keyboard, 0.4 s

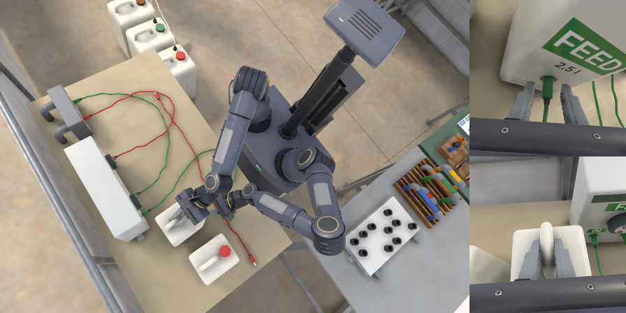R -44 1021 123, -58 68 -45, -61 0 79, 16. L 52 1166 188, -79 59 -17, -53 -51 68, 34. Base. Camera 1238, 14 93 33, 99 -15 0

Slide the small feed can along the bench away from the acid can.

R> d6 r3 w21 x16 L> d52 r27 w25
